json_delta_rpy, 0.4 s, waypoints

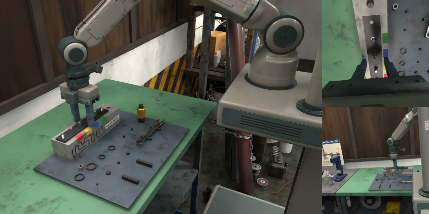R 552 383 88, -1 0 -100, -100 -1 1, 44. Base. Camera -16 968 556, 40 -79 -47, -89 -45 0

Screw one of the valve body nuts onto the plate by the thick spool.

{"arm": {"position": {"x": -16.0, "y": 24.1, "z": 33.5}, "rotation": {"roll": 0.4, "pitch": 0.1, "yaw": 24.9}}}
